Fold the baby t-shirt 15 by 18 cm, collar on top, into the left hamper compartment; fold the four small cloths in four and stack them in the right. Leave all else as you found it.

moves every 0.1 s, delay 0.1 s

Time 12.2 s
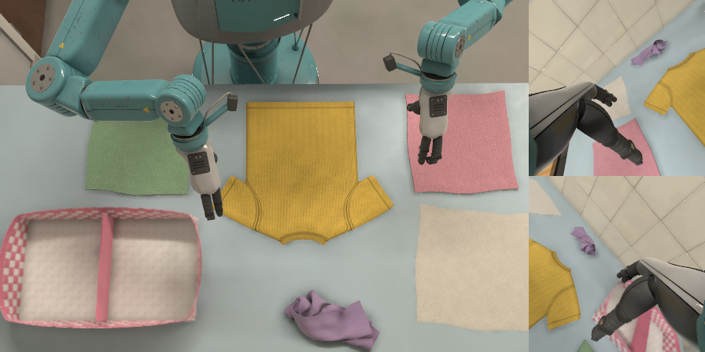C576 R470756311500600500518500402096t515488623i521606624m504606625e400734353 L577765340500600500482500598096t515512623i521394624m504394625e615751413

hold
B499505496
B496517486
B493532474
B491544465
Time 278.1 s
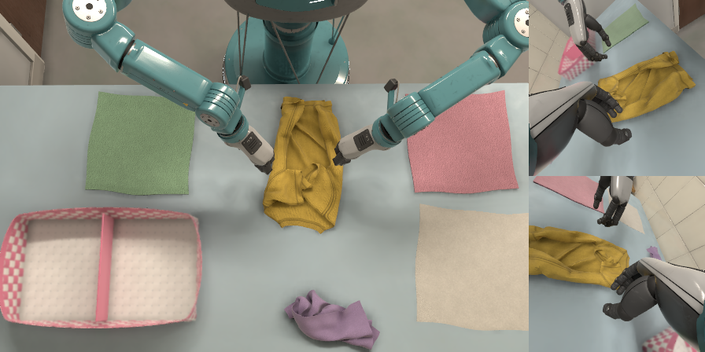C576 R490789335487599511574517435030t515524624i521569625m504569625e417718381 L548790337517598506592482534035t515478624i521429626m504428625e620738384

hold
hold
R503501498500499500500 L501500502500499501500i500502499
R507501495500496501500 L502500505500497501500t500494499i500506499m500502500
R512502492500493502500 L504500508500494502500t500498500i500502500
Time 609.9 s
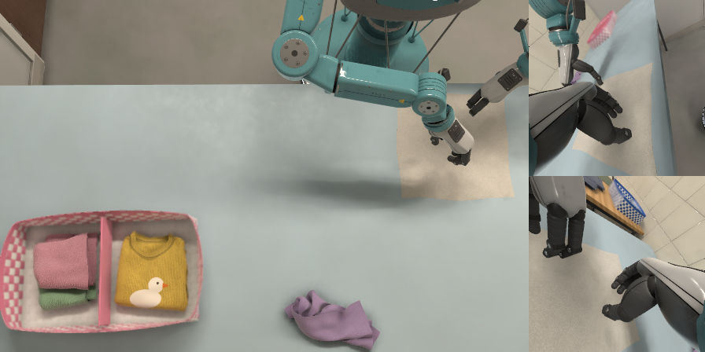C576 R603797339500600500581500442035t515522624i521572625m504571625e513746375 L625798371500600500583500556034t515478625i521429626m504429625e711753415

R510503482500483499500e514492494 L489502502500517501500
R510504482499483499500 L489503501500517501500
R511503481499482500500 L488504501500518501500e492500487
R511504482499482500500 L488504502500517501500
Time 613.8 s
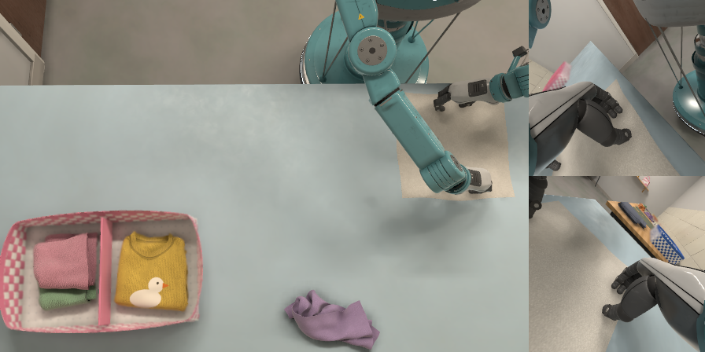C576 R614809321502600500600498499034t515522624i521572625m504571625e551745376 L613809373498600500600502499034t515478624i521429626m504429625e700759404

hold
Rt500505500i500496500m500495500 Lt500496501i500506500m500505500
R500502500500500498500
Ri500496500m500495500 L500503500t500495500i500506500m500505500
Rt500504500i500496500m500495500 L500503500t500493500i500506500m500505500
Rt500504500i500496500m500495500 Li500506500m500505500
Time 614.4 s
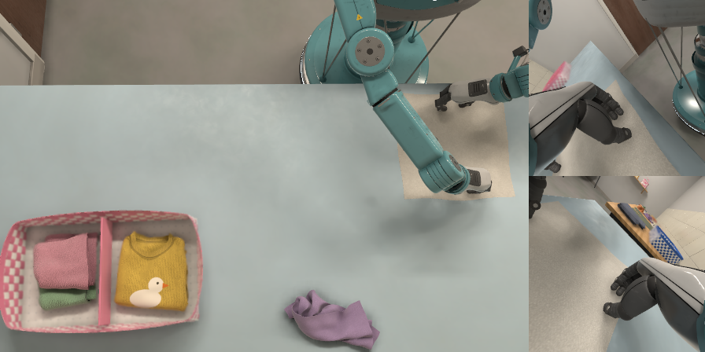C576 R614809321504600500600496499026t515526624i521567625m504566625e550745376 L613809373498600500600502499027t515477625i521435626m504434625e700759404

Rt500504500i500496500m500495500 L500502500t500493500i500506500m500505500
Rt500504500i500496500m500495500 Lt500492500i500506500m500506500
Rt500504500i500496500m500495500 Lt500492499i500506500m500506500
Rt500504500i500496500m500495500 Lt500492499i500507500m500506500
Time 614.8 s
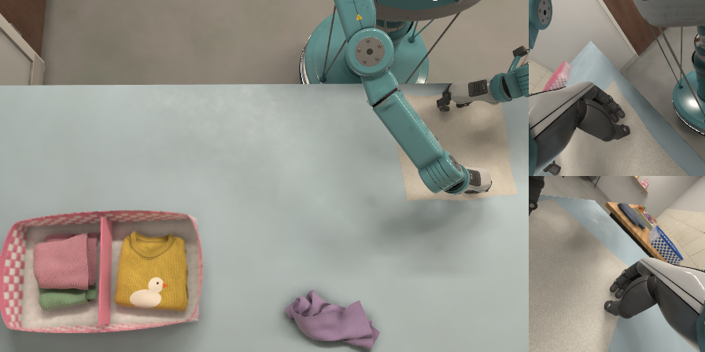C576 R614809321504600500600496499016t515530624i521562625m504560625e550746376 L613809373498600500600502499014t515471625i521442626m504441626e700759404

Rt500504500i500496500m500495500 Lt500492499i500507499m500506499
Rt500504500i500496500m500495500 Li500507499m500506500
Rt500504500i500495500m500495500 Lt500495500i500506499m500505500
Rt500505500i500495500m500495500 Lt500494500m500505500
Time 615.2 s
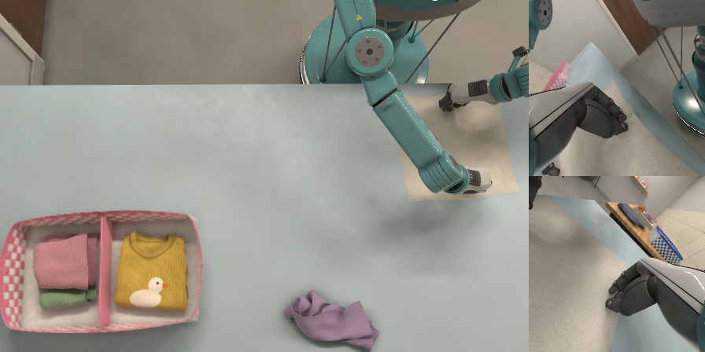C576 R614809321504600500600496499005t515535624i521557625m504553626e550746376 L613809373498600500600502499001t515465625i521450626m504448626e700759404

Rt500505500i500495500m500494500 Lt500492499m500506499
Rt500505500i500495500 Lt500492499
Rt500505500i500495500 Lt501491499m500502500
R500503500t500505500i500495499
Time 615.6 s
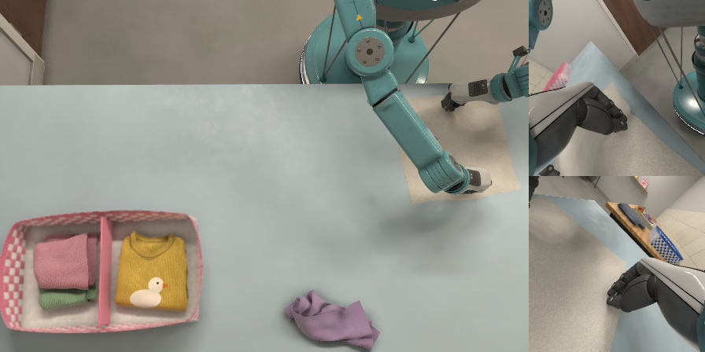C576 R614809321504600500600496499000t515540625i521552626m504548626e550746376 L613809373498600500600502499000t514461626i521452625m504453626e700759404

Rt500506500i500495499 Lt501490497i499505498m500502499
Rt500507499 Lt502479491i498513494m501507496
Rt501508497i499494498m500497498 Lt504468484i497519490m501510494
Rt502520491i498487494m501493496 Lt505466483i497520490m501511494
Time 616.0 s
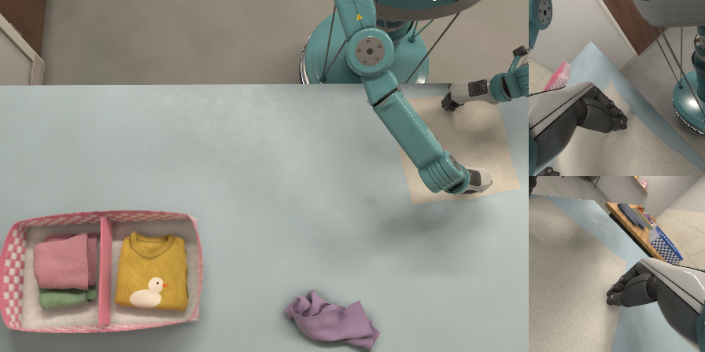C576 R614809321504600500600496499000t515541626i522550626m504548626e550745376 L613809373498600500600502499000t514459625i522454624m505454625e700759404

Rt504531485i497480491m501489494
Rt505533484i497478489m501489494
Rt505531484
hold
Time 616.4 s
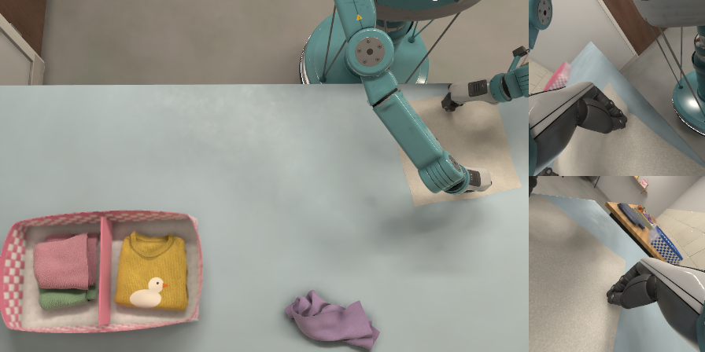C576 R614809321504600500600496499000t515544624i522548625m506546625e550746376 L613809373498600500600502499000t513457624i521454624m504454625e700759404

R500500500
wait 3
Rt504530485i496480490 Lt506469485m501509494
Rt503518491i498490495m499499497 Lt505481491i499508496m500500498
Rt501496498i500508500m499514500 Lt503504499i501490501m500486501
Rt501484500i499520501m499523501 Lt503515500i501478502m500480501
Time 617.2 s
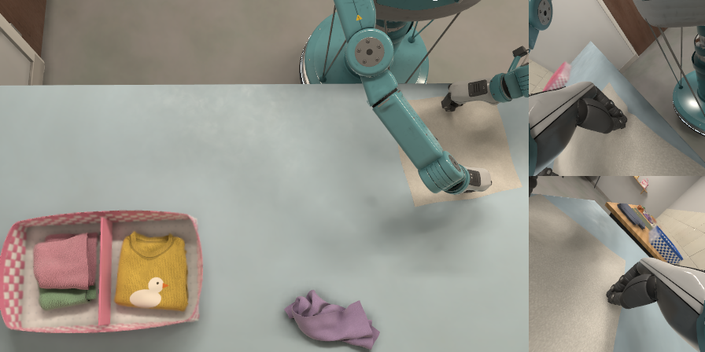C576 R614809321504600500600496499000t515545624i523550626m505548625e550746376 L613809373498600500600502499000t513457624i522452625m504452625e700759404

Rt500478501i500521501m499525503 Lt502519501i500478501m499478501
Rt500481501i499516500m500514500 Lt500519501i499478500m500481500
Rm500506499 Lt500513500i498483498m501487499
Rt500493500m500501499 Lt500510500i498488498m501497500
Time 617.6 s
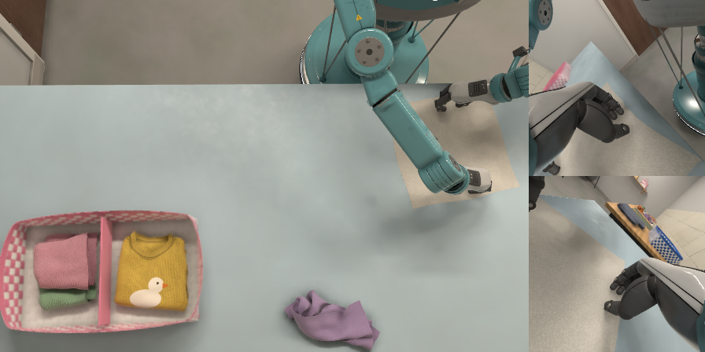C576 R614809321504600500600496499031t515525624i522571626m504572626e550746376 L613809373498600500600502499031t515474624i521428625m504427625e700759404

Rt500495501 Lt500508500i500499500
Li501505501m500503500
hold
Lt501493499i500501500m500502499
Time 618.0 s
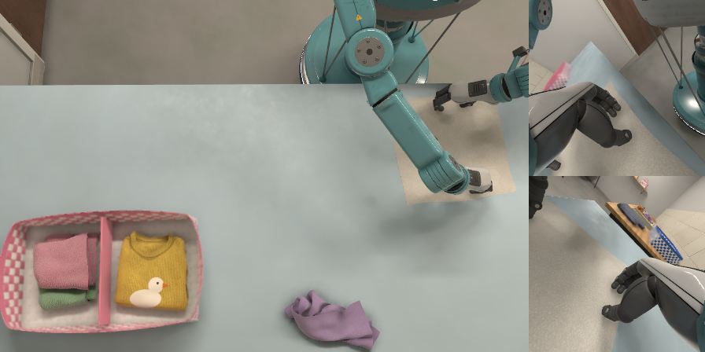C576 R614809321504600500600496499037t515520624i521572625m504572625e550746376 L613809373498600500600502499041t515481624i521424625m504427625e700759404

Lt502481497i500506499m500505499
Rt500499500 Lt502472494i500511498m500508498
L500501500i500511498m500507498
Lt499514503i500497501m500496501
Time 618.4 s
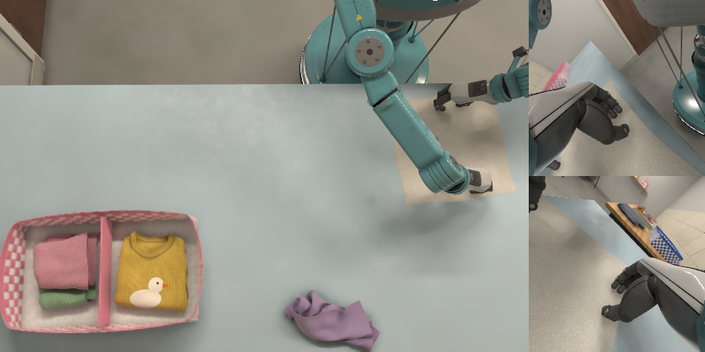C576 R614809321504600500600496499037t515520625i521572625m504572625e550745376 L613809373498600500600502499018t516465621i521431624m504432624e700759404

hold
Rt501500500
Rt500501500 Lt499510502i500496501
Lt499507501
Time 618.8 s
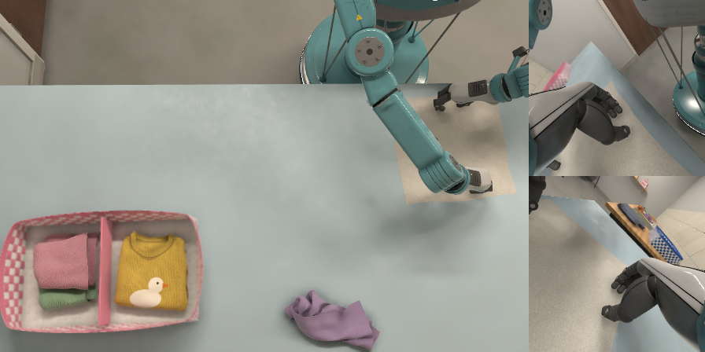C576 R614809321504600500600496499037t515520624i521572625m504572625e550745376 L613809373498600500600502499032t515475624i521429625m504428625e700759404

hold
Lt500506500
hold
hold
hold
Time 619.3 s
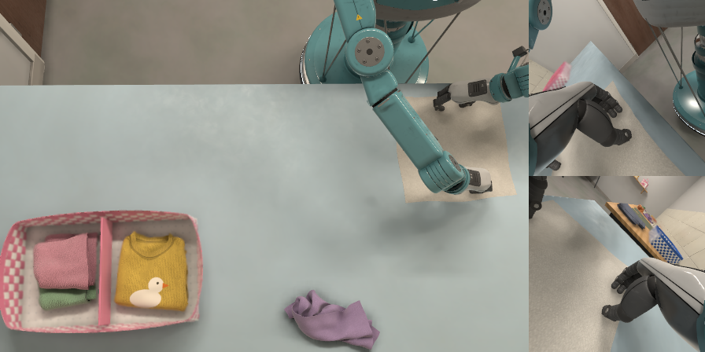C576 R614809321504600500600496499036t515521624i521572625m504572625e550745376 L613809373498600500600502499037t515480624i521427625m504428625e700759404

hold
Lt500502501
Rt500501500
hold
Lt501501501
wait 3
Rt500498500i500503500m500503500 L500501500t500503500i500498500m500497500
R501500501500499500500t500497500 L499500500500499500500t500504499i500497500
R501498502500499501500 L499498499500498500500t500505499
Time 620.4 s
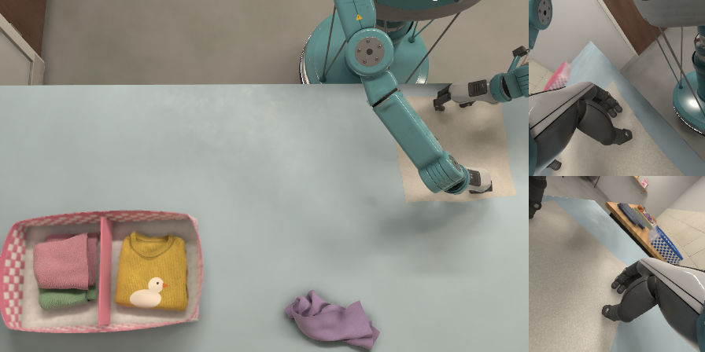C576 R614809321504600500600496499037t515521624i521573625m504573625e550745376 L613809373498600500600502499038t515480625i521427625m504427625e700759404

R502497502500499501500t500497500 L498497499500498499500t500502499i500499500
R502499503500499501500t500499500 L498498499500498499500t500499500
R502502504500499501500 L497501499500498499500
R501503504500499501500 L498503499500498499500
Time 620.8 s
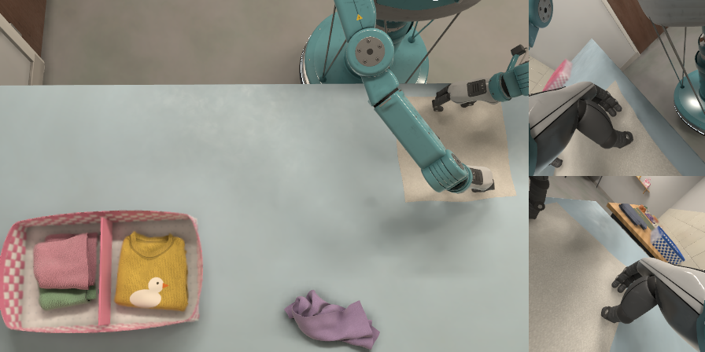C576 R614808322502600500600498500042t515518624i521575625m504575625e550745376 L612808373499600500600501502043t515483624i521425625m504425625e700759403

R501503503500499501500 L498504499
hold
hold
hold
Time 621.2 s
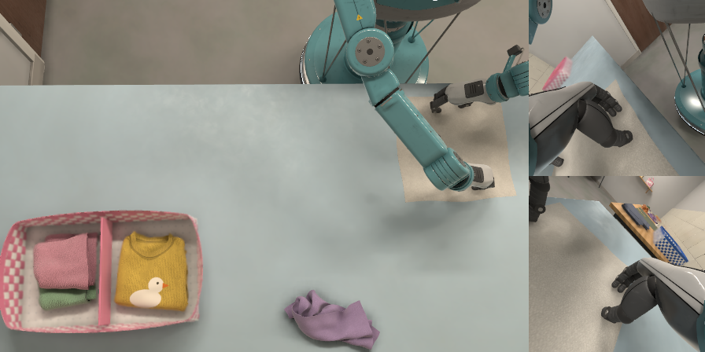C576 R615809323501600500600499501042t515518624i521575625m504575625e550745376 L611809373500600500600500503042t515482624i521425625m504425625e699760403

R500502500t501501500
R500503500 L500502500i500499500
L500503500
hold
R500504500 L501503500
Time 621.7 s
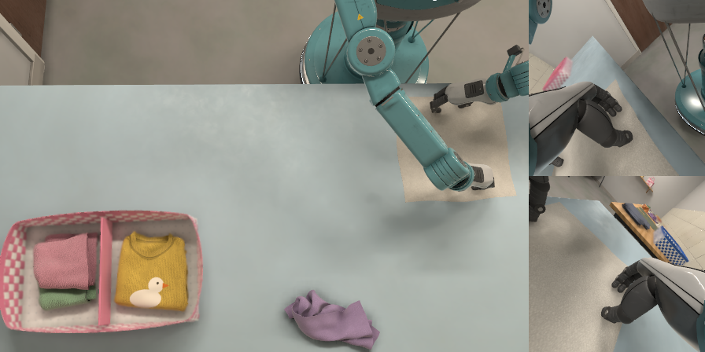C576 R615809323500600500600500501042t515518624i521575625m504575625e550745376 L611809373500600500600500504042t515482624i521425625m504425625e699760403

hold
Li500498500
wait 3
Li501499501
Rt501501501
Lm500499501
hold
Rt501501500 Li500498500
hold
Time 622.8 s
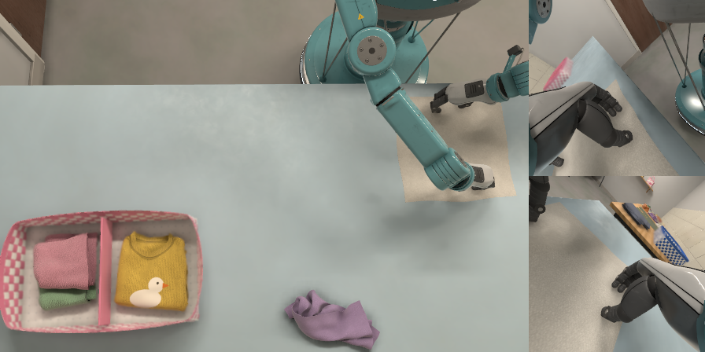C576 R615809323500600500600500501042t515518625i521575625m504575625e551745376 L611809373499600500600501504042t515482624i521425626m504425625e699760403

R500504501500500501500
hold
Rt502501500
R500504500501500500500i500501500
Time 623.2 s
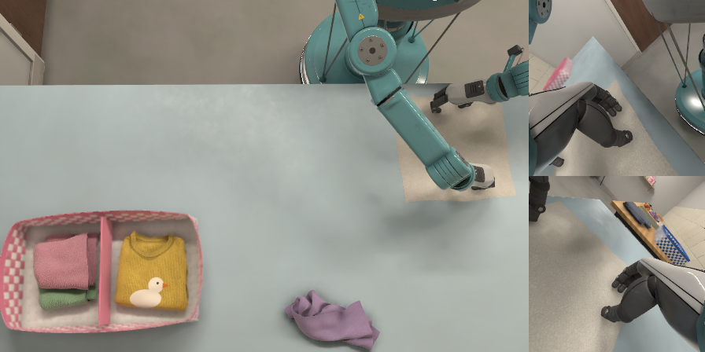C576 R615809323499600499600501501041t515518625i521575625m504575625e551745376 L611809373499600500600501503042t515482624i521425625m504425625e699760403

Lm499500500
hold
Rt501501499
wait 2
Rt499499500 L500504499500499499500
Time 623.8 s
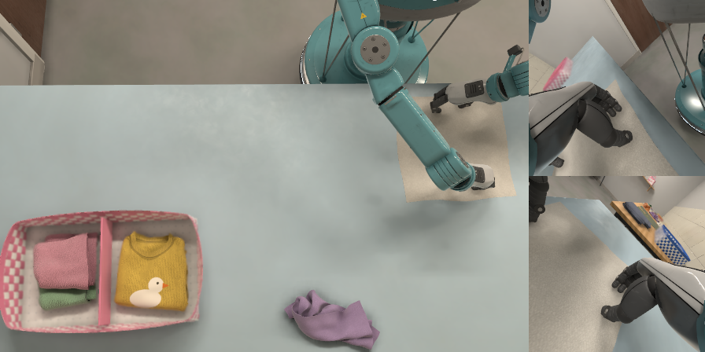C576 R615809323499600500600501501040t516520624i521574625m504575625e552745376 L611809373500600500600500503042t515482624i521425625m504425625e699760403

Ri500502501m500501501
Rm500502501 Lt501499500i500498501m500499500
Lm501499500
Rt500504500i500496500m500495500 L501503500t500495500i500504500m500505500
Ri500495500 Li500506500m500505500
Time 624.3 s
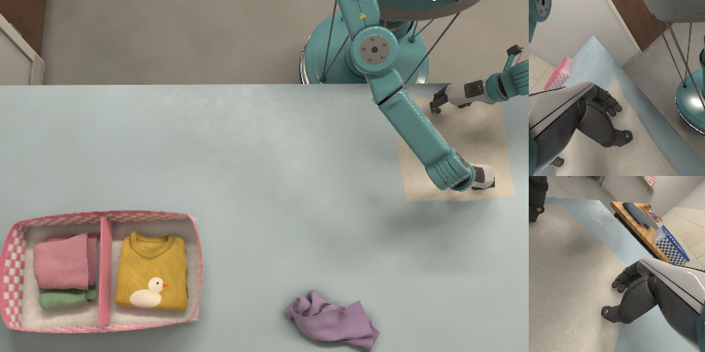C576 R615809323500600500600500501041t515519624i521574626m504575625e552745376 L611809373500600500600500504041t515481624i521425626m504424625e699760403

R499504500500500500500i500494500m500495500 Lt500495500m500505500
Rt500503500i500494500m500495500 L501504500t500496500i500506500m500505500
R498505500t499503500i500494500m500495500 Lt500496500i500506500m500505500
Ri500494500m500495500 Lt500496500i500506500m500505500
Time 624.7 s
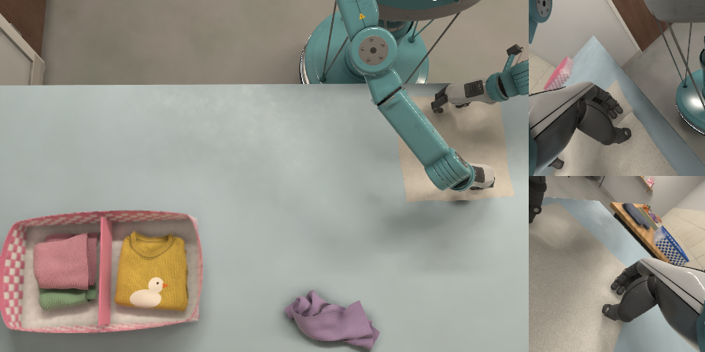C576 R615809323500600500600500501030t516523624i521569626m504568625e551745376 L611809373500600500600500504030t515476624i521431626m504432625e699760403

Rt500503500i500494500m500495500 Lt500495500i500506500m500505500
Rt500504500i500493499m500495500 L501504499t500495500i500506500m500505500
R498504500i500493499m500495500 Lt500495500i500506500m500505500
Rt500504500i500494500m500495500 Lt500495500i500506500m500505500
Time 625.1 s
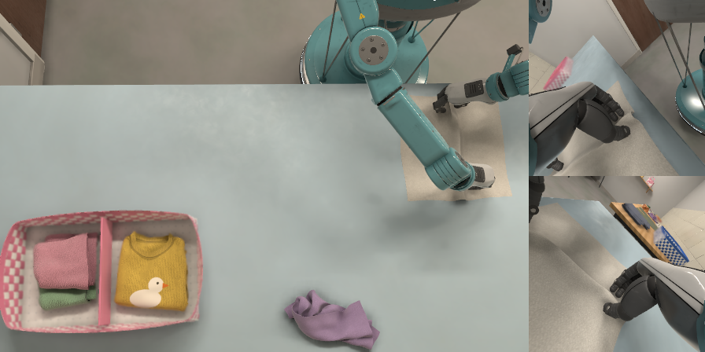C576 R615809323500600500600500501021t515526624i521562625m504562625e551745376 L611809373500600500600500504019t515472625i521438626m504438625e699760403

R499504499t500504500i500496500m500495500 L501503500t500494500i500506500m500505500
Ri500495500m500495500 Lt500494500i500506500m500505500
Rt500504500i500495500m500495500 Lt500494500i500506500m500505500
R499504500t500504500i500495500m500495500 Lt500493500i500506500m500505500
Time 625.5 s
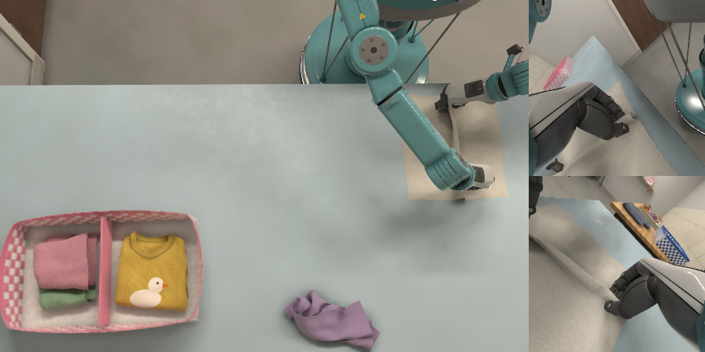C576 R615809323500600500600500501010t515530624i521555625m504555625e552745376 L611809373500600500600500504006t515467625i521446626m504445625e699760403

Rt500504500i500495500m500495500 Lt500492499i500506499m500505500
Rt500505500i500495499m500495500 Lt500491499i500506499m500505500
Rt500505500i500494499m500495500 L500504499t500490499m500506500
Rt500506500 Lt500492499i500502499m500501499
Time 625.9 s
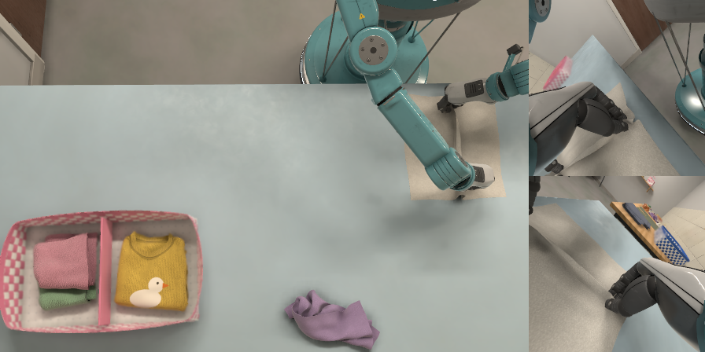C576 R615809323500600500600500501001t515533625i521551626m504549626e551745376 L611809373500600500600500504000t515464626i521451625m504450626e699760403

Rt501507498i500495498m500498499 Lt501482494i499510496m501505497
Rt502520493i499487494m501494496 Lt503470488i497517492m501509495
Rt503530487i497480490m501490494 Lt504463482i496522489m501512494
Rt503531486i496479490m501490495
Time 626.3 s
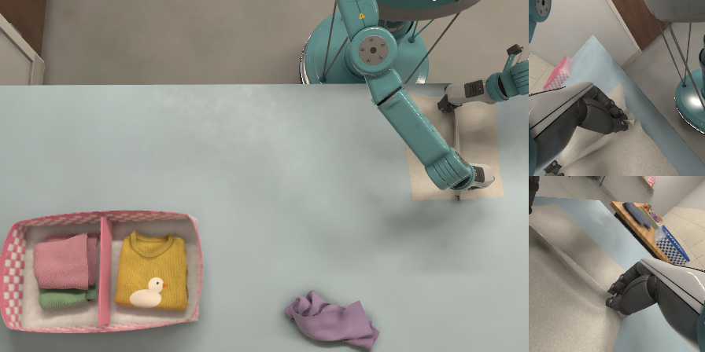C576 R615809323500600500600500501000t516537624i524549625m505546624e551745376 L611809373500600500600500504000t515463626i522452625m504452625e699760403

Rt503530486m500490495
hold
Rt504531486i496479489
hold
L501503500
R498502499 L501501500
R498499499500499500500 L501499500
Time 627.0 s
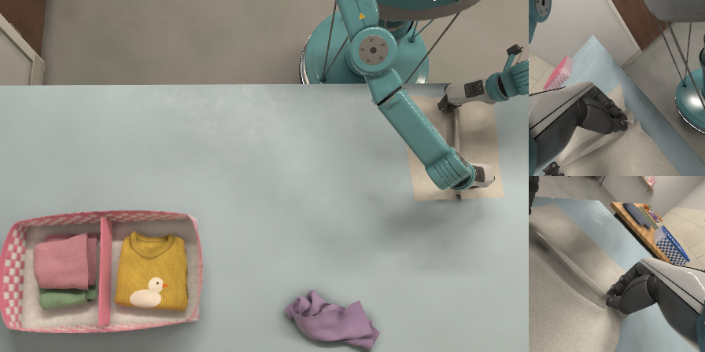C576 R615809324500600500600500501000t516537624i522548625m505545625e551745376 L611809373500600500600500504000t514462626i522452625m504452625e699760403

R498495499 L501495500
R499490500 L501490500
R499485500500499500500 L500486500
R498484499 L500485500500501501500
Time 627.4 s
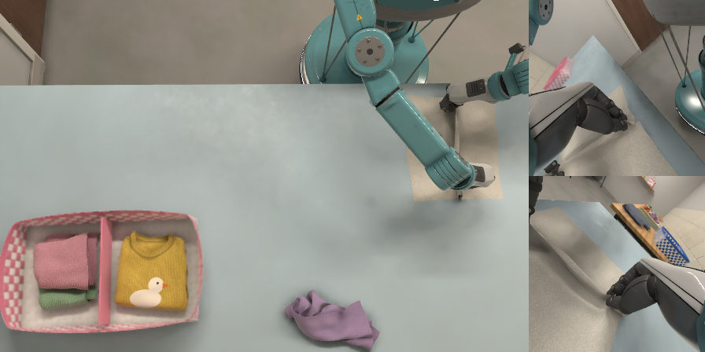C576 R614807323500600500600500502000t516537624i522548625m505545625e549745375 L612806372500600500600500504000t514462626i522452625m504452625e699759402

R499483500500499500500 L501484501
R499482500 L501483500
R498481500500499499500e491489495 L500482500
R498481500e490487495 L500482500501500499500
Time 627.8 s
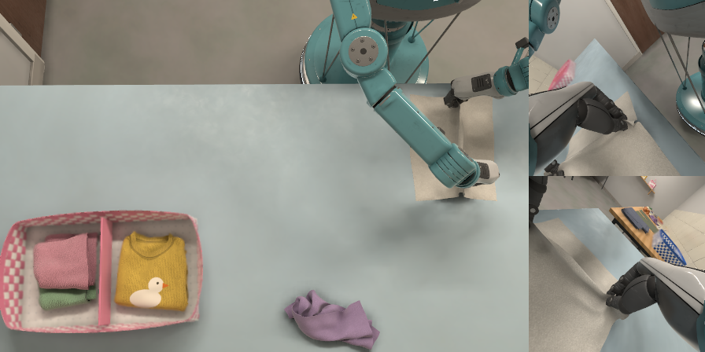C576 R614798323500600500600500504000t516537624i522548625m505545625e544740373 L612798372500600500600500503000t514462626i522452625m504452625e700755401

R497481500500500498500e488489494 L499480500501500498500
R497479500500500497500 L498478500500500497500
R495475499500500495500 L496475500500500496500
R495474500501500494500 L495474500501500494500
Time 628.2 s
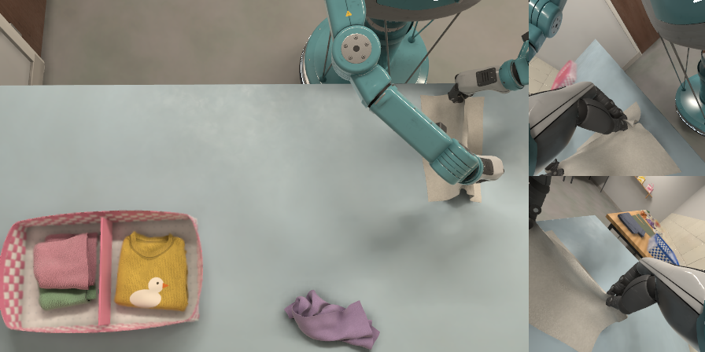C576 R613789323503600500600497504000t516537624i522549625m505545625e538736371 L611789373503600500600497503000t514462626i522452625m504452625e699751396

R495474499501500493500 L495475500501500493500
R496478499501500494500 L495478500500500494500
R496484500500500496500 L496483500500500495500
R498489500500500497500 L498489500
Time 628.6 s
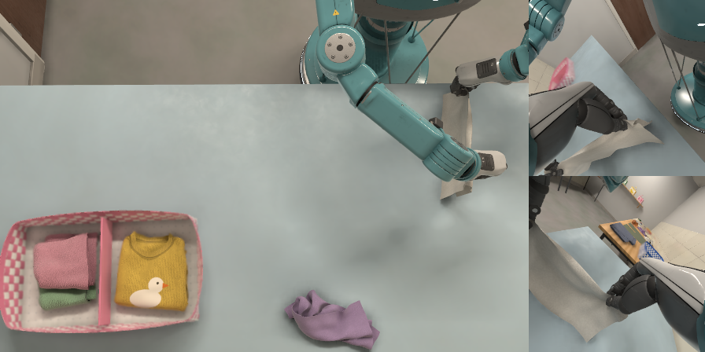C576 R611779323512599500599488504000t516537624i522548625m505545625e532734370 L610779372512599500599488503000t514462626i522452625m504452625e693746389

L499496500
R500499500
hold
hold
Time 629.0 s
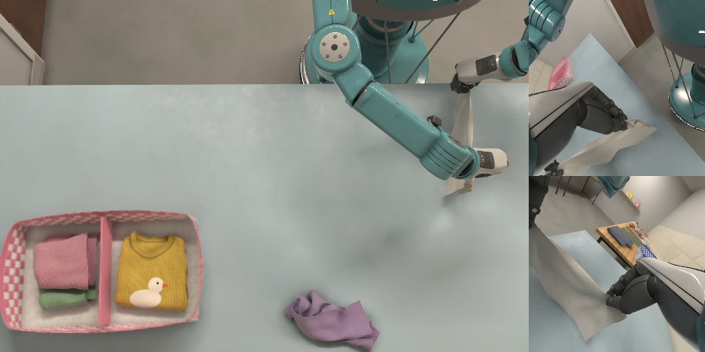C576 R611777323514599500599486504000t516537624i522548625m505545625e531734370 L609777372513599501599487503000t514462626i522452625m504452625e693746388

hold
hold
hold
hold
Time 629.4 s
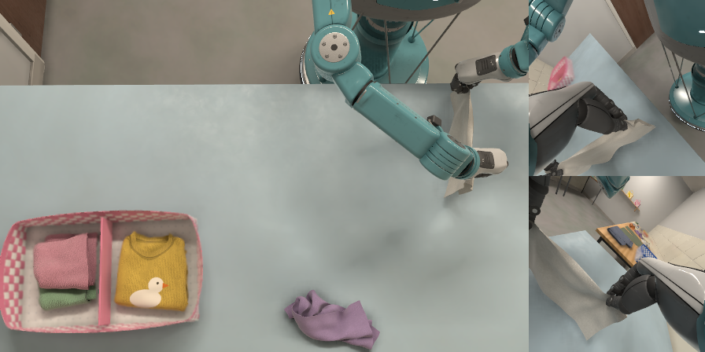C576 R611777323514599500599486504000t516537624i522548625m505545625e531734370 L609777372513599501599487503000t514462626i522452625m504452625e693746389

hold
hold
hold
hold
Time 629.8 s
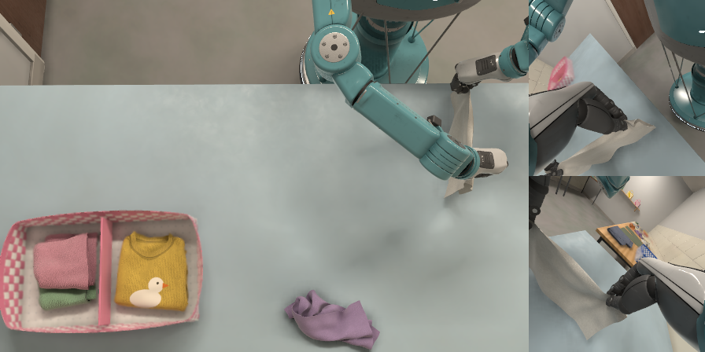C576 R611777323514599500599486504000t516537624i522548625m505545625e531734370 L609777372513599501599487503000t514462626i522452625m504452625e693746389

hold
hold
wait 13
R497501500500500498500 L497500500500500498500
R494502500500500496500 L493501500500500496500
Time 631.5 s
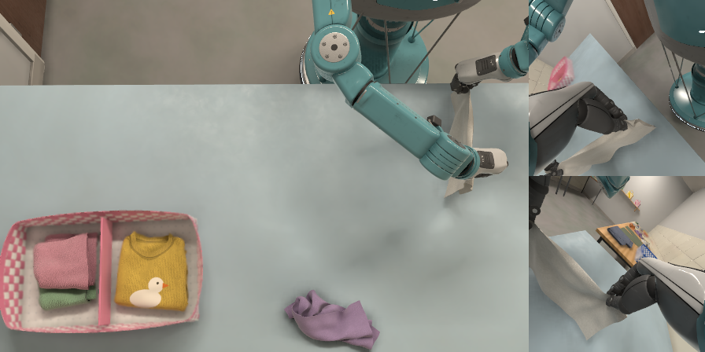C576 R611777323514599500599486504000t516537624i522548625m505545625e531735370 L609777372514599501599486503000t514462626i522452625m504452625e692746388

R488503499501500493500 L488503500500500493500
R485503499501500491500 L485504500500500491500
R481505499501500490500 L481504499500499490500
R480506499500500490500 L479505500501499489500
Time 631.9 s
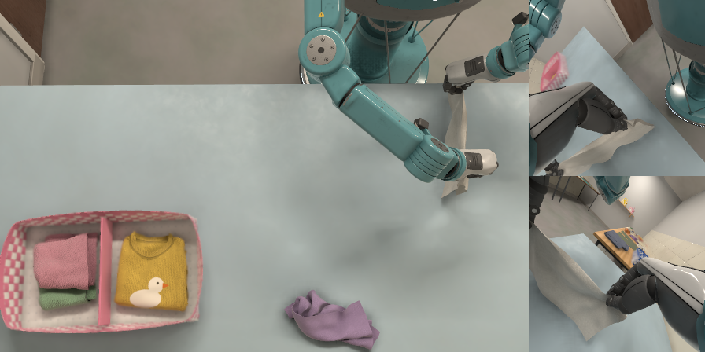C576 R606778323525597501597475504000t516537624i522548625m505545625e522741371 L604779372524597501597476503000t514462626i522452625m504452625e682744381

R480507499500500490500 L480506500501500490500
R481507499501500491500 L481506500500500491500
R483508499501500492500e486511506 L482508500500500493500
R484510499500500494500 L483509499500500494500
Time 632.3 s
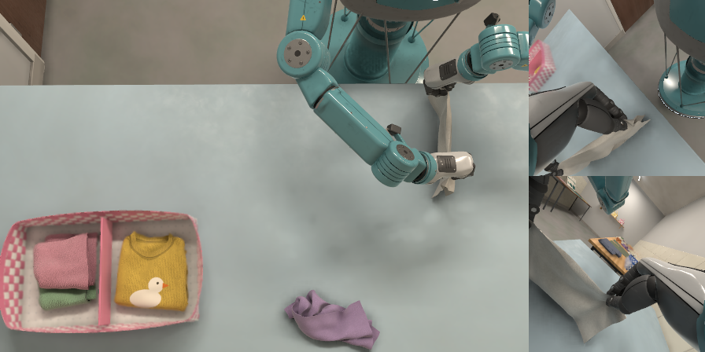C576 R599781323536593502593464503000t515537624i522548625m505545625e516746374 L597781372537593502593463503000t514462626i522452625m504452625e671743376

R484512499500500494500 L484512500500500494500
R483513499500500494500 L484513500500500495500
R483515499500500495500 L483515500500500495500
R483516499501500496500 L483516500500500496500
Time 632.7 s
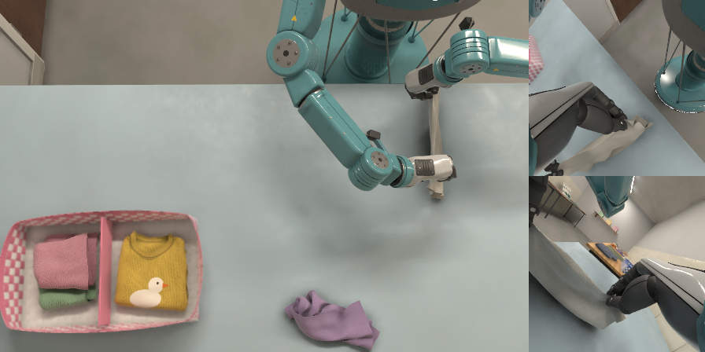C576 R591786322546589501589454503000t515537624i522548625m505545625e510753378 L589786372546589502589454503000t514462626i522452625m504452625e658744374

R484516499501499496500 L483515499500500497500
R484515499500500497500 L484515499500500497500
R483514499500500498500 L483515499
R482515499500500498500 L482515500499500499500
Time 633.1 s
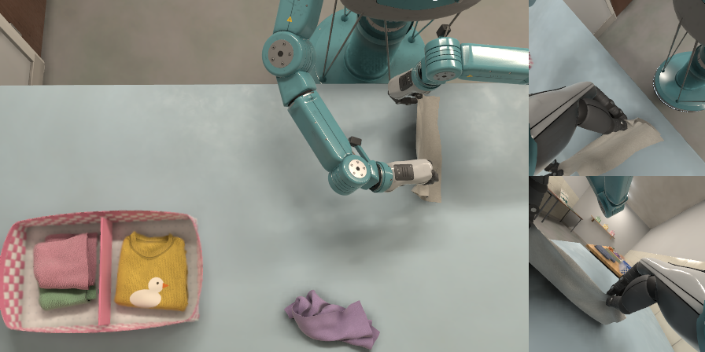C576 R585792322550586502586450503000t515537624i522548625m505545625e509756380 L583792372550586503586450503000t514462626i522452625m504452625e651745374

R482515499 L482515500500500499500
R481515499500500499500 L482515500500500498500
R481515499500500499500 L481514499
R482514499500500499500 L481514499
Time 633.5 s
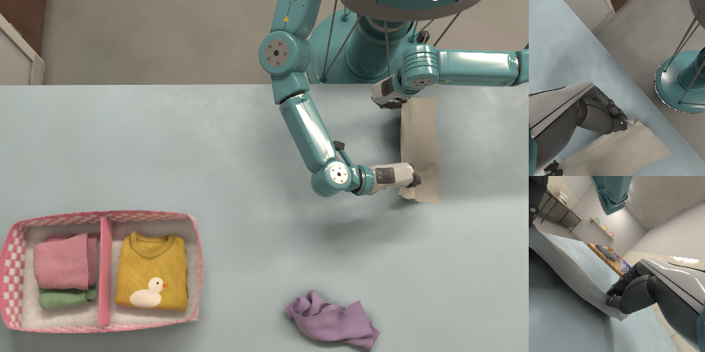C576 R578798322552585502585448503000t515537624i522548625m505545625e508758382 L576798371553585503585447503000t514462626i522452625m504452625e642747375

R484513499 L483513500500500500500
R485511499 L485511500
R486509499 L485509500
R486508499 L486508500
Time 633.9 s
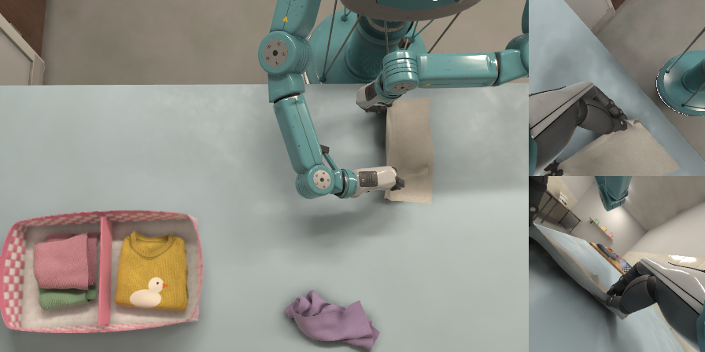C576 R570804322553585502585447503000t515537624i522548625m505545625e508760382 L568804371553585503584447503000t514462626i522452625m504452625e634749377

R487507500 L487507500
R488506500 L488506500
R490504499 L491504500
R494503499 L493503500
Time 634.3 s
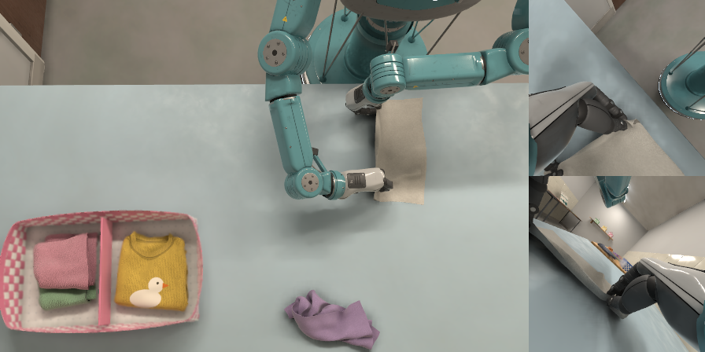C576 R564807322553585502585447503000t515537624i522548625m505545625e508760383 L562807371553585503585447503000t514462626i522452625m504452625e627750379

R497501499
hold
hold
hold
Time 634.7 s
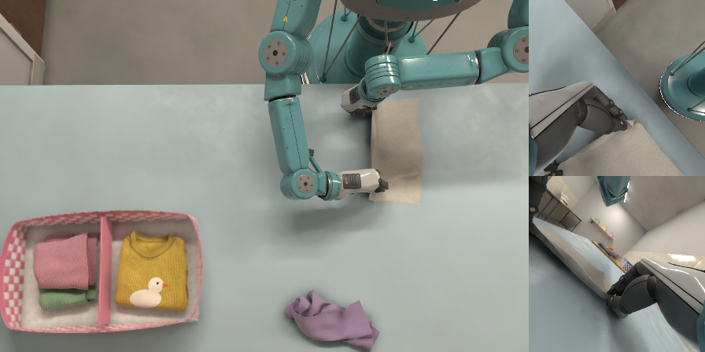C576 R563808321553585502585447503000t515537624i522548625m505545625e508760382 L561808371553585503585447503000t514462626i522452625m504452625e626750379

Rt503527488i497483491m500495496 Lt504469486i497517492m501506496
R500500500t501508496i499501499m499510500 Lt502490495i499497500m500492500
Rt500485501i500523502m499528503 Lt501515499i500478501m500480501
Rt500476501i500530501m500529502 Lt501521499i500472501m500476501
Rt500475501i499525499m500519500 Lt501527500i499476499m500482500
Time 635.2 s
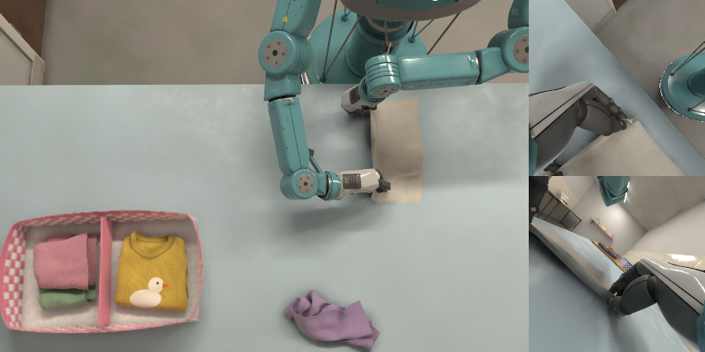C576 R563808321553585502585447503013t516534624i522561626m504563626e508760382 L561807371553585503585447503010t515465624i521441626m504439625e626750379

Rt499480500i499512498m500510498 Lt500515500i499482499m500488500
Rt499482500i500503499m500505499 Lt500506500i500484499m500485500
Rt499482500 L499503499i500484500m500485500
Rt499481500 Li500485501m499485501
